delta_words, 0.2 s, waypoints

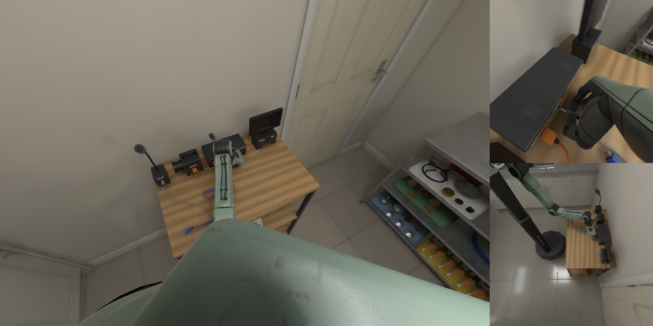R -100 799 597, -46 88 12, 79 34 51, 0, tips 24 45 128, 26 70 131, 8 54 76, -14 52 67. Base. Head -71 53. Camera 1694, 0 80 60, 100 0 0

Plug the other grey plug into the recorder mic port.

R left 5 up 1 away 8 tipnear 1 cw 2t503517491i502483490m500500500r500501500 B500500500
